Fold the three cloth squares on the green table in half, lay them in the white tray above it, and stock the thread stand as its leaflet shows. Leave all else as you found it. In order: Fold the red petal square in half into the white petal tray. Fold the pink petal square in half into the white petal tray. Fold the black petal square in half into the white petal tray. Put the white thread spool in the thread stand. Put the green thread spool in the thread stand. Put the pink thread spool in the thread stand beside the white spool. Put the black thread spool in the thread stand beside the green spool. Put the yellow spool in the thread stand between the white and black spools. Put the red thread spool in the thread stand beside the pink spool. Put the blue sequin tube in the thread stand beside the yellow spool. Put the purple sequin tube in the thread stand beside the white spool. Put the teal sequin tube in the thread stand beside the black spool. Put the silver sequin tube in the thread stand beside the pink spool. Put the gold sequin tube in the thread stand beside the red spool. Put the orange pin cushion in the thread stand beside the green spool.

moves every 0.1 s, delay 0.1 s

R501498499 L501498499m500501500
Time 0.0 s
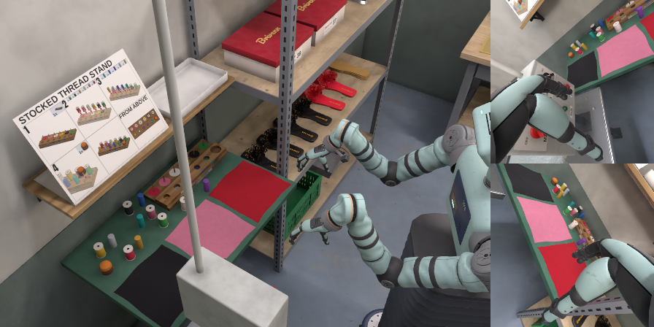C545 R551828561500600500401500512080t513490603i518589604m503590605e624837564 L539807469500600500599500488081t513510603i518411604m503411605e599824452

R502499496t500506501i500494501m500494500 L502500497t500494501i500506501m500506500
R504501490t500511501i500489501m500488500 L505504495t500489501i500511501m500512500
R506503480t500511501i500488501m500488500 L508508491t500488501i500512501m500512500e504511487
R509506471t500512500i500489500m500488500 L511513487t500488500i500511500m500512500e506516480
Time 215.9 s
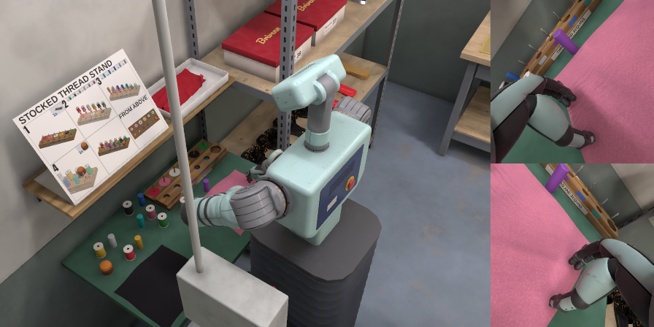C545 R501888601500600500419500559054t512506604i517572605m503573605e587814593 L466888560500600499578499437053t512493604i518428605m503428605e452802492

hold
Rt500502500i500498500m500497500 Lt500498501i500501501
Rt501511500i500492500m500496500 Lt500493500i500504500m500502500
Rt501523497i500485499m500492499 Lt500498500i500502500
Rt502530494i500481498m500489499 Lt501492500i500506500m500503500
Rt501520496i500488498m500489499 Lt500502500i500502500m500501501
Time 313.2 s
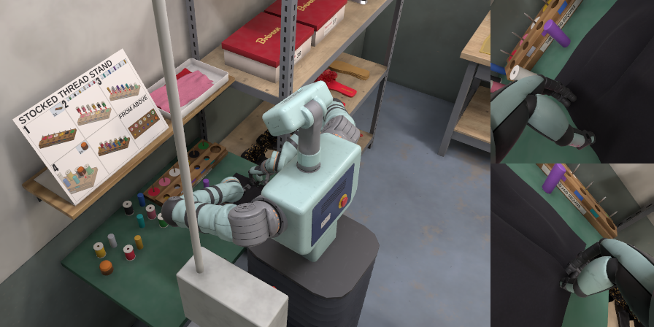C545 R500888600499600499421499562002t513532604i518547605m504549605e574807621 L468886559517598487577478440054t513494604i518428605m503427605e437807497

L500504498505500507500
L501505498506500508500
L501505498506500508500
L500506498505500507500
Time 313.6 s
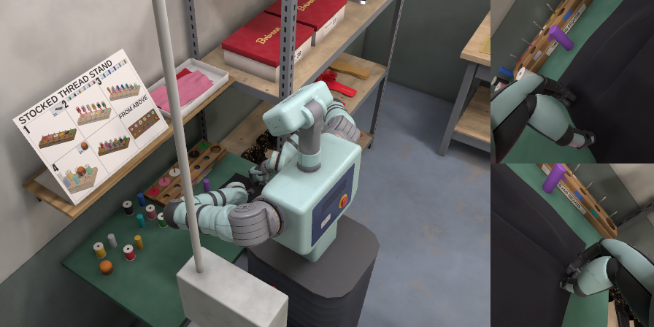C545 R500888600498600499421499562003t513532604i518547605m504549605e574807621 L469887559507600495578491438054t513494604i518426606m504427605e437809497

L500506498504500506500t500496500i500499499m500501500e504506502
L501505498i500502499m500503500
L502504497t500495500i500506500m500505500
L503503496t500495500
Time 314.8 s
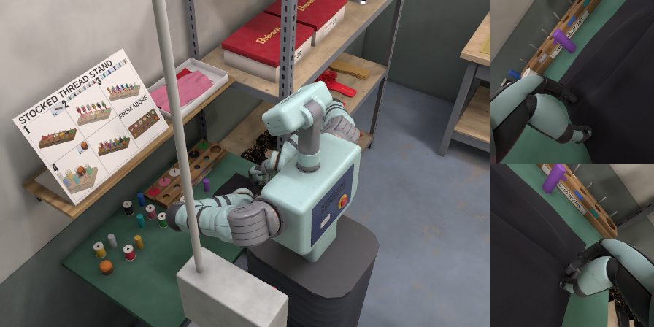C545 R500888600499600499421499562003t513532604i518547605m504549605e574807621 L470888557500600501579500438046t513485604i518430605m504422605e439812497

Lm500501500
L501502498t500497500m500501500
hold
L501502498t500497500
L502502497
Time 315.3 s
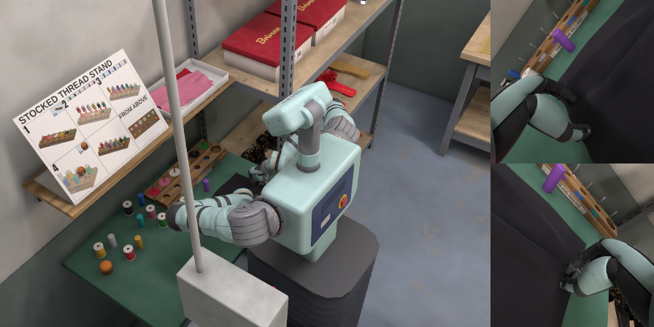C545 R500888600499600499421499562003t513532604i518547605m504549605e574807621 L471888557500600500579500438045t513483604i518430606m503422605e439812497

Lt500494500
L502502498t500499500i500501500
L502503498t500493499i500506500m500504501
Lt501486496i500512499m500508500
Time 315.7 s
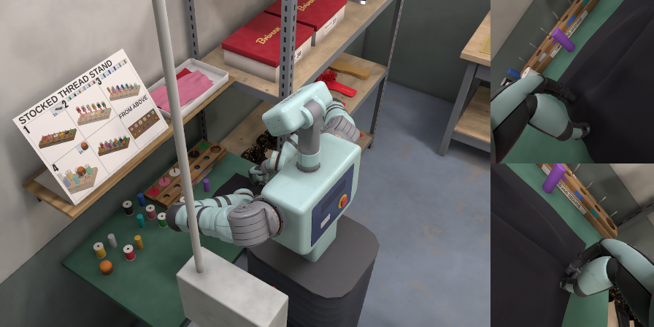C545 R500888600499600499421499562003t513532604i518547605m504549605e574807621 L471888556500600500579500438044t513481604i518428606m503421605e439813496

Lt502481494i500516498m500510500
Lt501483495i500515498m500510500
L503502497t501490497i500514498m500510500
Lt500494498i500509498m500511499
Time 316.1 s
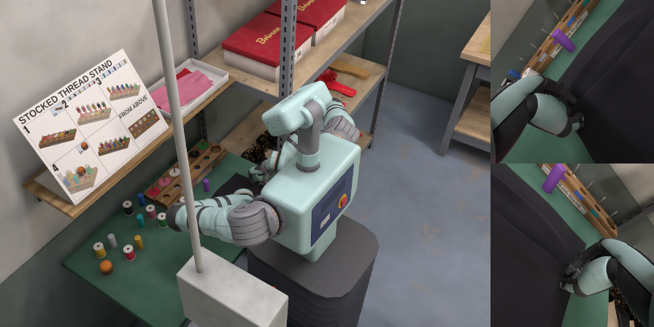C545 R499888600499600499421500562003t513532604i518546605m504549605e574807621 L471888557500600501579501438020t514465600i518439604m504425605e439813496

Lt500496499i500505499m500512499
Lt500496499i500504499m500512499
Li500503500m500510500
Lt500497500i500503500m500510500
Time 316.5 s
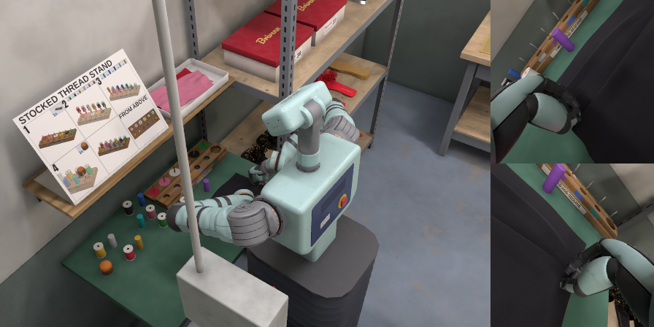C545 R499888600499600499421500562003t513532604i518546605m504549605e574807621 L471888556500600501579501438007t514458598i518448603m503430604e439813496

Lt500497499i500503499
L501501498498500497500t500500501i500501500
L500499498496500495500t499513504i500494501m500504500
L499498499495499493500t499526506i500487503m500502501
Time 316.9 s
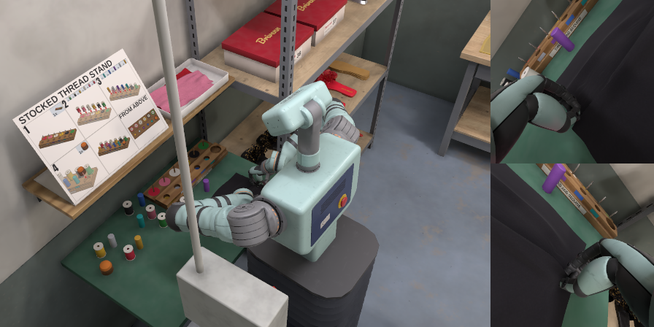C545 R499888600499600499421500562003t513532604i518546605m504549605e574807621 L471888556502600499578498438004t514458599i518449603m503434604e439812496

L499498500494499492500t499527505i500486502m500500501
L499498499494500492500i500491501
L500498499494500492500i500494500
L501499499496500493500i500496500e497493501
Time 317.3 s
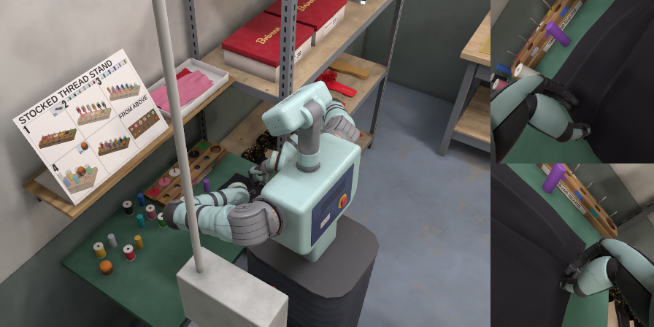C545 R500888600499600499421499562003t513532604i518546605m504549605e574807621 L471887556512599490578484439037t513484605i518437605m504434605e437810496

L501500498498500495500i500496500
L503500497498500498500
L505500496i500499500
L506501495m500502500
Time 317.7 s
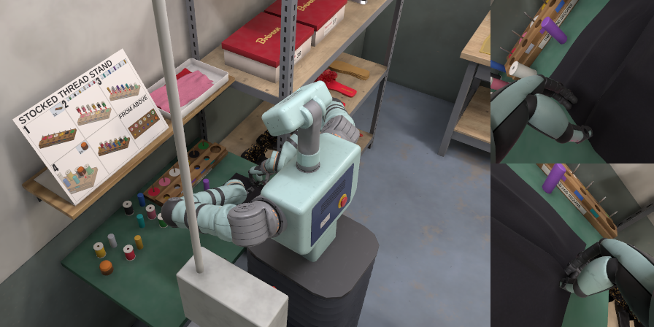C545 R500888600499600499421500562003t513532604i518546605m504549605e574807621 L472886556517598487577478440041t513486605i518431605m503434605e437808497

L506501494500500499500
L506501494i500505500
L506501494i500506500
L505501495i500507500
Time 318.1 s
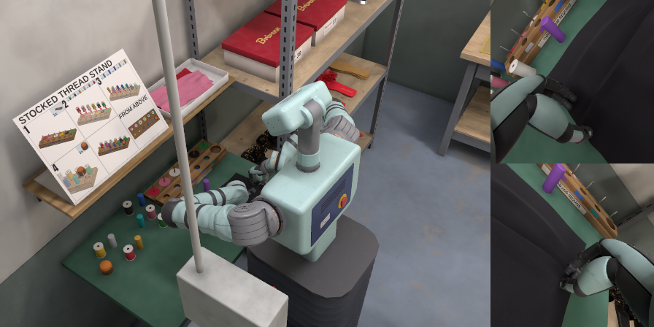C545 R499888600499600499421500562003t513532604i518546605m504549605e574807621 L473886555517598487577479440042t513487605i518429605m504435605e437808497

Li500508500
hold
Li500506500
Li499505500
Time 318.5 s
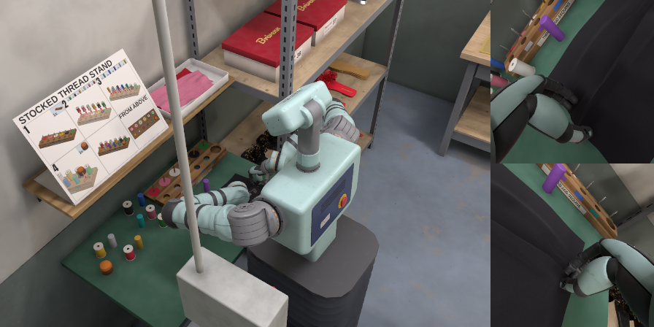C545 R499888600499600499421500562003t513532604i518546605m504549605e574807621 L474887554517598487577478440039t513487605i518435605m504435605e437808496

Lt500498500i500504500m500502500
L500501499501500503500t500496499i500502500m500501500
L500501500503500507500t500489498i500505499m500504499
L500501500504500508500t500499500i500501500m500500501
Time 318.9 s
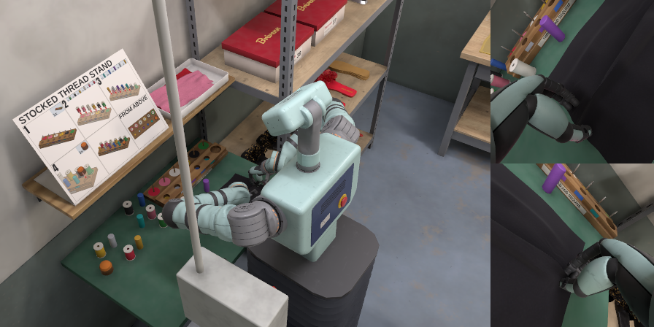C545 R500888600499600499421500562003t513532604i518546605m504549605e574807621 L474887554514598488578481440033t513484604i518440605m504436605e437809497

L501501499504500508500t500501500i500497500m500502500
L501501499503500509500m500501501
L501501499503500508500t500499500i500499500m500501500
L500500499502500506500t500497500i500501500
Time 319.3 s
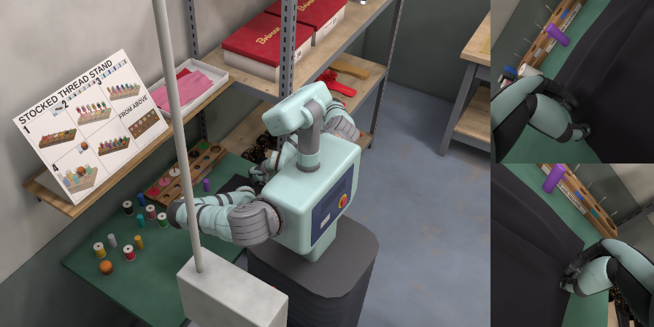C545 R500888600499600499421499562003t513532604i518547605m504549605e574807621 L474888554502600493579495439031t513483604i518441605m504438605e440811498

L499500500502500503500t501488498i500506499m500503499
L498500501t501481495i500511497m500506498
L498500501501500501500t502480494i500513497m500507498
L498499501m500506499
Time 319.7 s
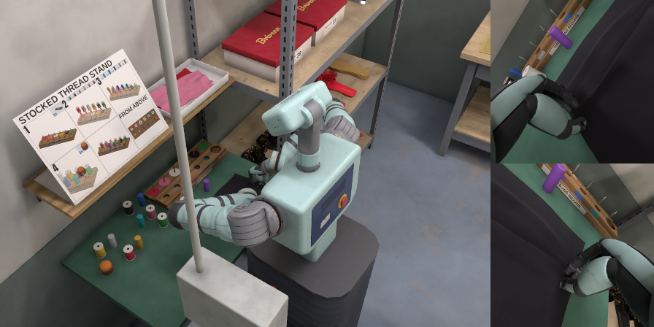C545 R499888600499600499421500562003t513532604i518546605m504549605e574807621 L473888555498600496579499439011t514469602i518448603m504442604e441813499

L498499500t501492498i499506499m500505500
L498499500t500494498i499507498m500504500
Lt500493498m500504500
L499500500t501492497i500508497m500503499
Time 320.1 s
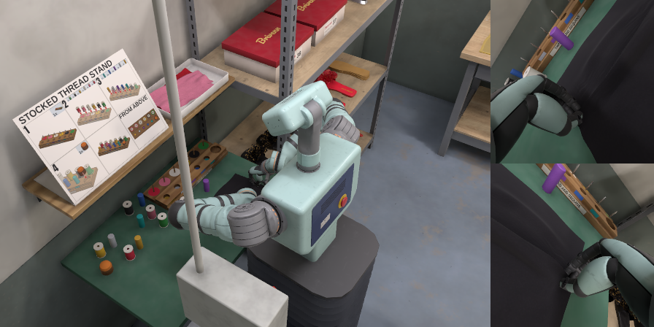C545 R500888600499600499421499562003t513532604i518547605m504549605e574807621 L472888555497600496579500439001t514463600i517452603m504449603e441812499

Lt501491497i500509498m500503500
Lt500493498i500508498
Lt500496500i500506499m500500501
Lt500499500i500505499
Rt500503499i500496499m500499500 Lt500493498i500509498m500502500
Rt501510496i499492497m500497499 L500502498501500499500t501488495i499512496m500504499
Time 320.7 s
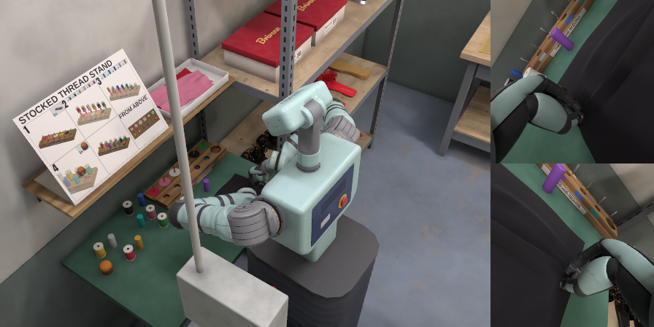C545 R500888600499600499421499562003t513532604i518546605m504549605e574807621 L472888556497600497579500439000t514464602i518452604m504451604e441812499

Rt502518493i499487495m500494498
Rt502518492i499486494m500494497 L500502498t501486494i499512495m500504499
Li499513495
Rm500494497
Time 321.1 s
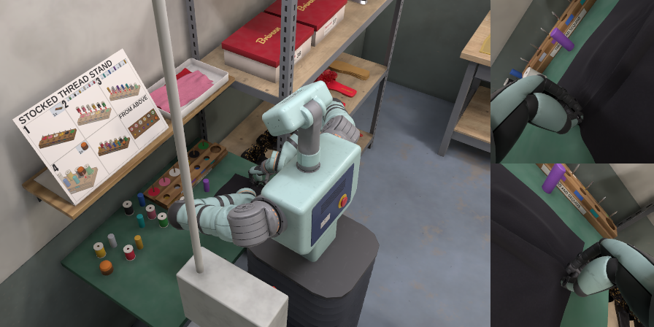C545 R499888601498600499421499562000t513534603i518546605m504547604e574807621 L472888556498600498579501439000t514464602i518453605m504454603e440812498

R501501498
R501499498t502518492 L499500497501500499500m500503499
R501497498 L499498497t502486494
R501494498 L500496498t502485494e498495501
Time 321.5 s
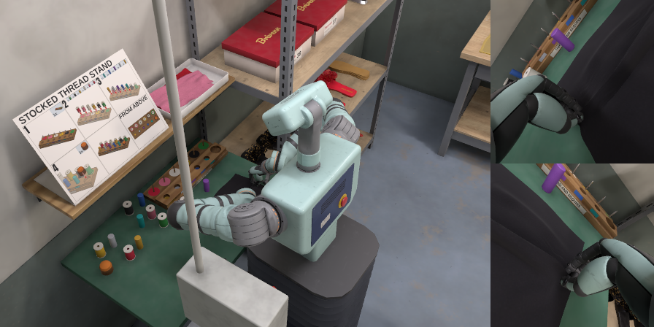C545 R500888601499600499421500562000t513534603i518546605m504547604e574807621 L472888556498600499579500438000t513464602i517453605m503455603e440812498

R500492498 L500494499i500514494
R500492499 L501493499i500515494m500503499
R501492499 L501492499
R500492499 L501492499t501485493
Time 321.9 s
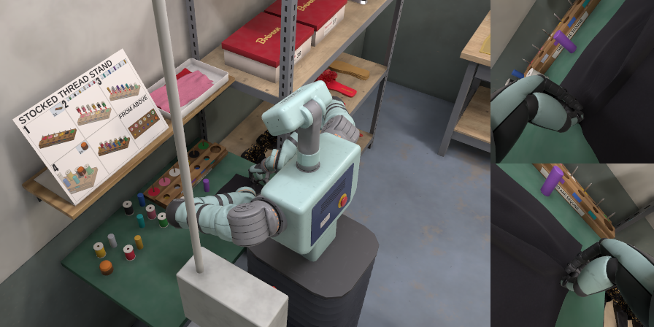C545 R500885600499600499421500562000t513534603i519546605m504547604e574806621 L472885556498600498579500439000t514463603i519452605m503455603e439811498

R500493499 L501493499m501503499
L500496499t501484493
hold
Li497516494
Li497516493m500503498
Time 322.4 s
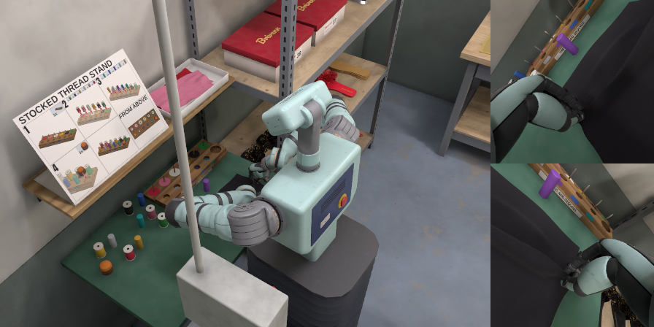C545 R500883600499600499421500562000t513534603i519546605m504547604e574804622 L472884556498600498579500439000t515463603i519452606m504456604e439810498

R500498498 L501498499
R500496498 L500496499t502483492m500503498
R500493499 L500493500501500499500i501517493
R500490499 L500490501
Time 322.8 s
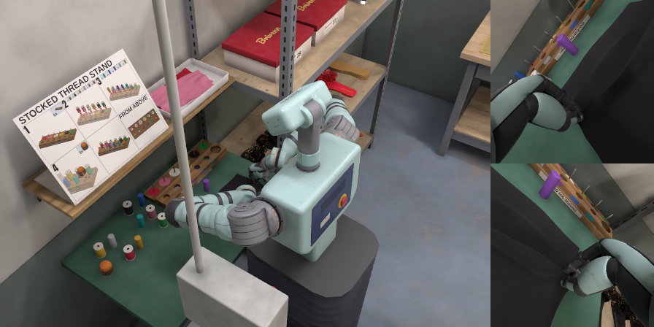C545 R500883600499600499421500562000t513534603i519546605m504547604e575804622 L472883556499600499579500439000t513463603i516452606m504456603e438809498

R499487498500499500500 L500488501
R499486499 L500487500m500503499
R500485499e498489504 L500486501500499500500
R500485498 L500485501501499500500
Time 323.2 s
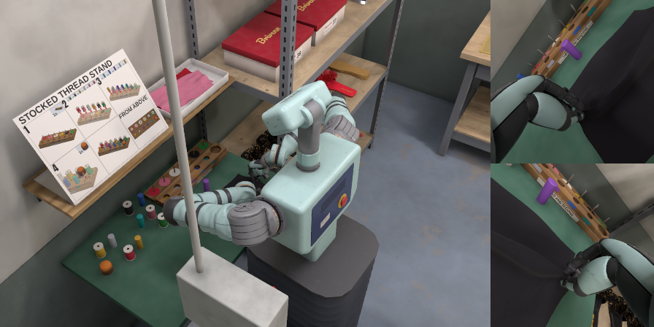C545 R499878600499600499421500561000t513534603i519546605m504547604e575802623 L472879557499600499579500439000t515462603i521454606m504457603e437807498

R499486498 L499485501e497490503
R499487499500499500500 L500486501
R499488499 L501489501
R500492499 L500493500500499500500
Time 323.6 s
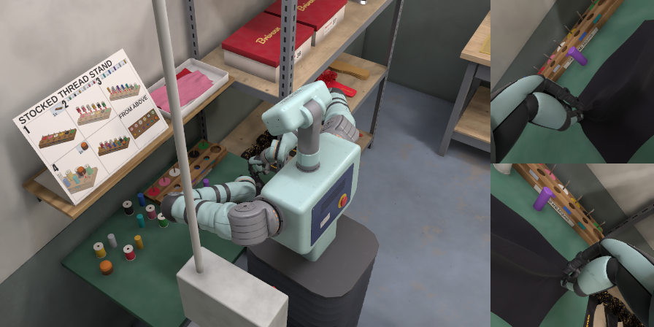C545 R499873600499600499420500560000t513534603i519546605m504547604e575797624 L472873558499600500579500439000t514462603i521454606m504456603e436804499

R501495499 L500496499
L500497499
hold
hold
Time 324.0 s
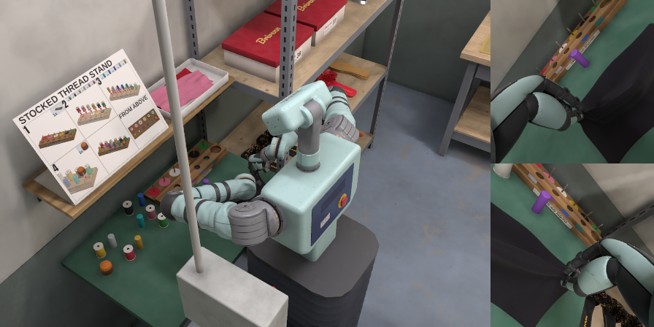C545 R499871600499600499420500560000t513534603i519546605m504547604e575796624 L472871558500600500580500440000t514462603i521454606m504456603e436803500

hold
R500496498e502503498 L500497499e500504495
R500490498e510507494 L500490499e503510487
R500482499e515505490 L500482499501500500500e506511480
R500475499e516501488 L501476498e510510478
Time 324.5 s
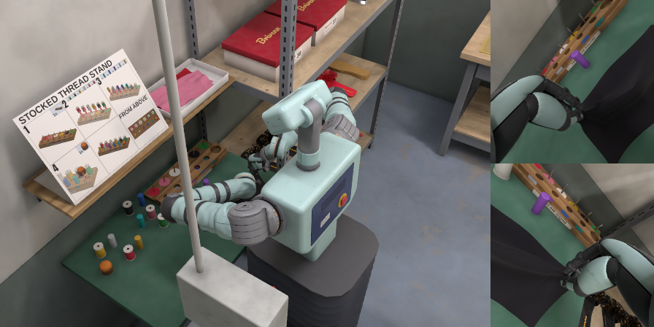C545 R499869600499600498420500560000t513534603i519546605m504547604e577797623 L472869558500600500580500440000t514462603i521454606m504456603e436805497

R500473498e514498488 L501474497e513509478
R501476498e511496489 L501476498e514505482
R500479499e509494490 L500479499e515503484
R499479500e508495490 L500479500e518505484
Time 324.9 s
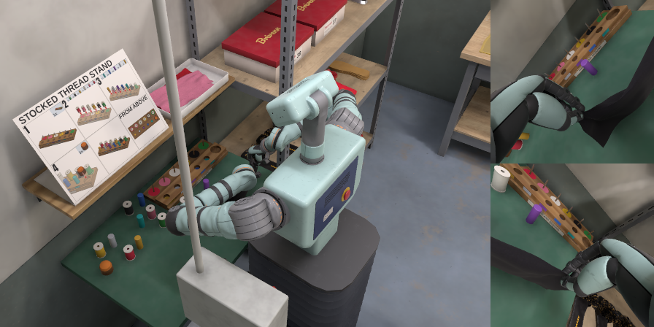C545 R499858600499600499420500560000t513534603i519546605m504547604e584796618 L472858558500600500580500440000t514462603i521454606m504456603e441808488

R500480499e508496489 L500480499e521507484
R501482498e508498487 L500482498e527510483
R501486498e508501485 L501486498e532511482
Re507508485 Le534517484
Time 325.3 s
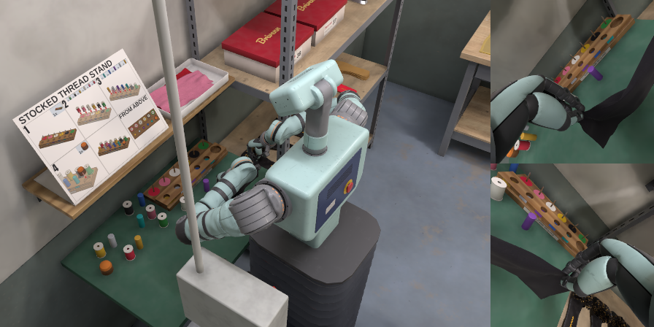C545 R499850600499600498420500560000t513534603i519546605m504547604e587794613 L472850558500600500580500440000t514462603i521454606m504456603e451811481

R500498499 Le523515491
Re497494506 L500497499
R499493499
R500496498
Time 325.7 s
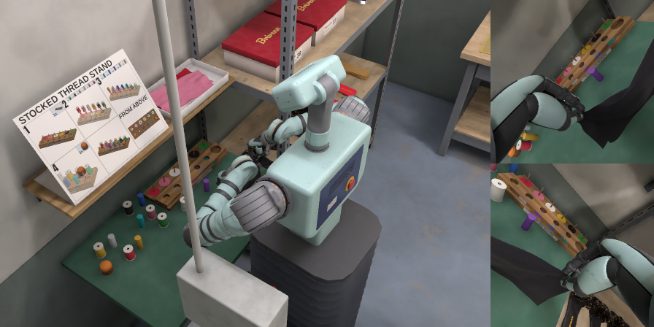C545 R499849600499600499420500560000t513534603i519546605m504547604e588795611 L472848558500600500580500440000t514462603i521454606m504456603e455812479

hold
hold
hold
hold
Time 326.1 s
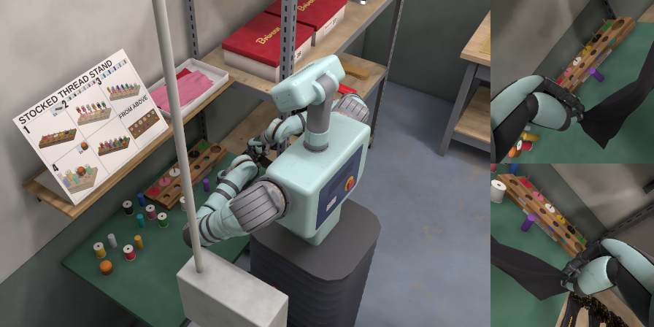C545 R499848600499600499420500560000t513534603i519546605m504547604e588795611 L472848558500600500580500440000t514462603i521454606m504456603e455812479

hold
L499498499500500499500
hold
L501498498e488487506
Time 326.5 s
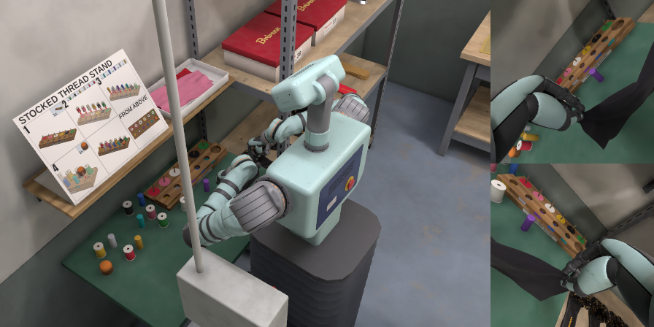C545 R499848600499600499420500560000t513534603i519546605m504547604e588795611 L472848558500600500580500440000t514462603i521454606m504456603e454812479

Le476473513
Le472465518
L500499499e475462520
Le479460522
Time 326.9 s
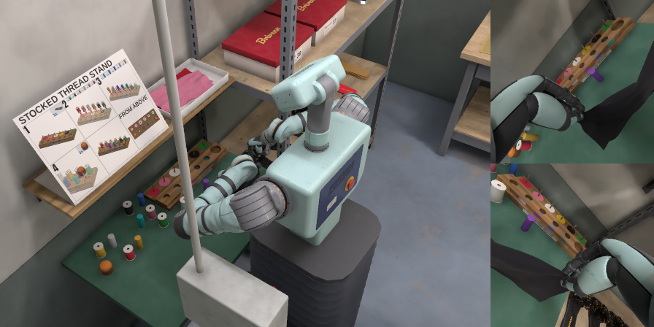C545 R499848600499600499420500560000t513534603i519546605m504547604e588795611 L473848558500600501580500440000t514462603i521454606m504456603e444799486

Le483457523
L500498498e490469517
hold
hold
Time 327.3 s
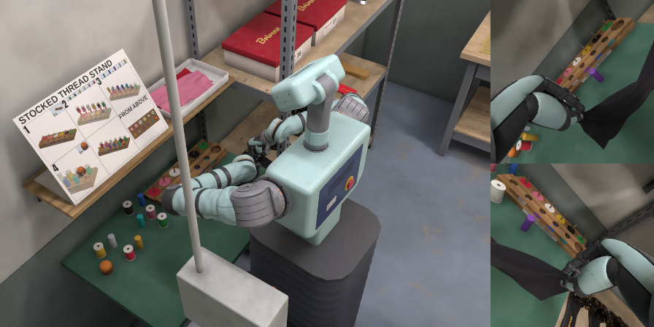C545 R499848600499600499420500560000t513534603i519546605m504547604e588794611 L472848558500600500580500440000t514462603i521454606m504456603e439786493

hold
hold
hold
R499495500 L499496500500500501500
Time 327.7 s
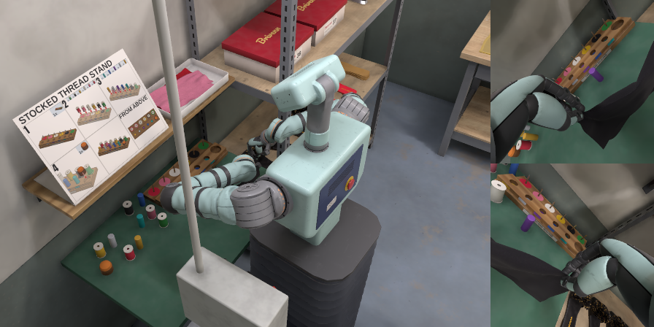C545 R499848600499600499420500560000t513534603i519546605m504547604e588794611 L472848558500600500580500440000t514462603i521454606m504456603e439786493

R498492501500500501500 L498492501
R496487503501500502500 L496487503501500502500
R495482504502500503500 L494483504502500503500
R494479505502500504500 L493480505503499503500
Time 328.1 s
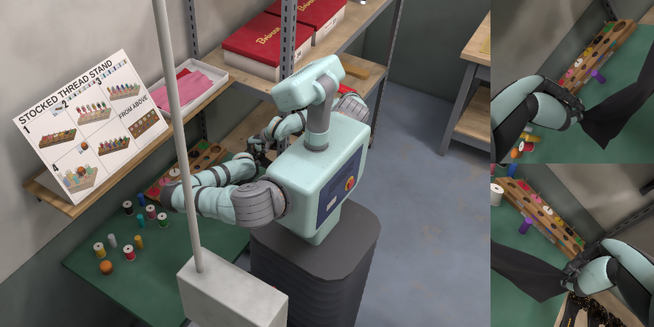C545 R498845601497600499420498560000t513534603i519546605m504547604e588793612 L471845559499600501580501440000t514462603i521454606m504456603e439785493

R493477506502499504500 L493478505503499503500
R493476506502499504500 L493478506502500504500
R493476506502500504500 L493478506502500504500e497487505
R493477506502500504500 L493478506503500503500e496486504
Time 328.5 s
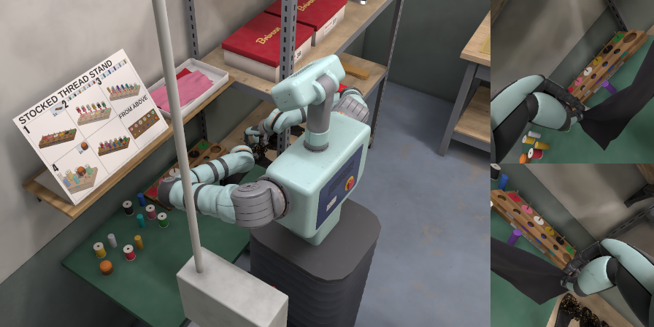C545 R495836604492600502420492559000t513534603i519546605m504547604e588790614 L468837563494600504580508441000t514462603i521454606m504456603e437781494

R493477506502500504500 L493478506503499503500
R494478505502500504500 L493479505502499504500m500504498
R495481504501500504500 L494481504502500503500
R496485503501500503500 L496486503502500502500
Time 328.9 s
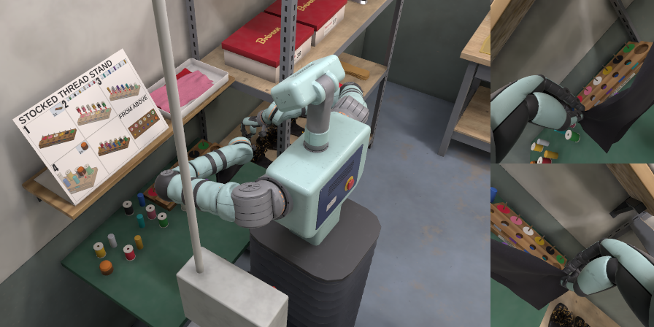C545 R492827608486599505421486559000t513534603i519546605m504547604e587786616 L465828566489599508580514442000t514462603i521455606m503456603e436775496

R497490501 L497491501
L498495500501500501500
R500497499
hold
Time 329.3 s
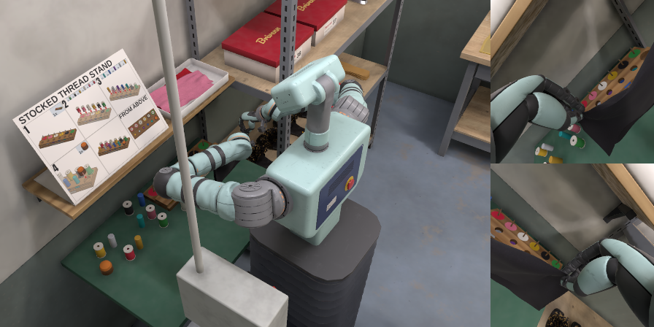C545 R490823609483598506421483559000t513534603i519546605m504547604e587784617 L463824567487599510580517442000t514462603i521455606m503457603e436773496

hold
hold
Re502517491
R499498498e503537481
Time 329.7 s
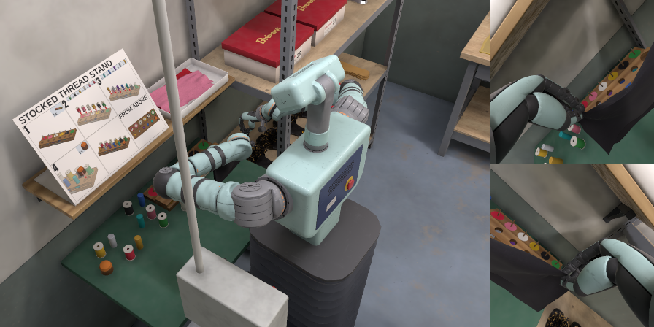C545 R490823609483598506421483559000t513534603i519546605m504547604e587784617 L463824568487599510580517442000t514462603i521455605m503457603e436773496

Re501546473
Re498548467
R501499499501500500500e494547463
Re490545458
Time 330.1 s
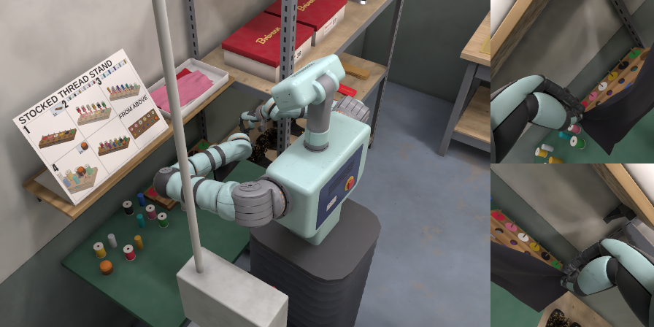C545 R490822609483598505421483559000t513534603i519546605m504547604e587802606 L463824568487599510580517442000t514462603i521455605m503457603e436773496

Re484542455
Re479536452
Re475532450
Re471526449
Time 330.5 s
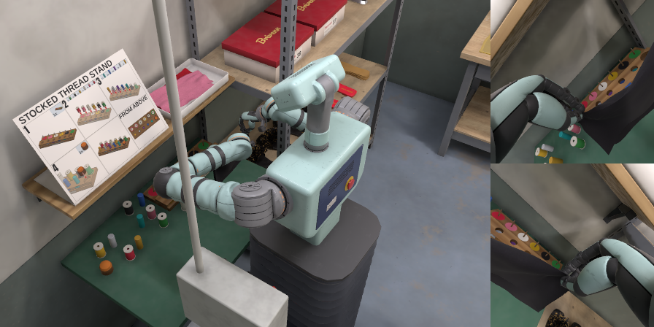C545 R490823609483598505421483559000t513534603i519546605m504547604e580820587 L463824567487599510580517442000t514462603i521455606m503457603e436773496

Re477516462
hold
R500498499
hold
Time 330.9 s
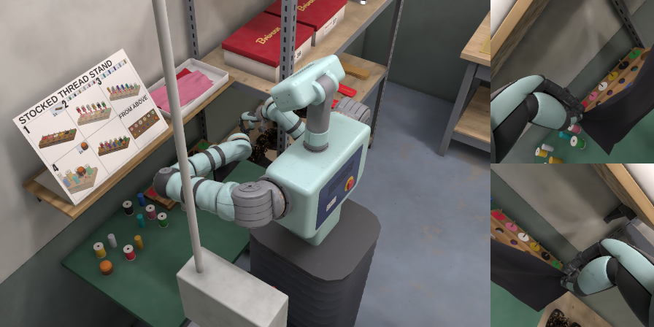C545 R490823609483598506421483559000t513534603i519546605m504547604e571827572 L463824567487599510580517442000t514462603i521455606m503457603e436773496

hold
Re498501497
Re492503489
Re486505481
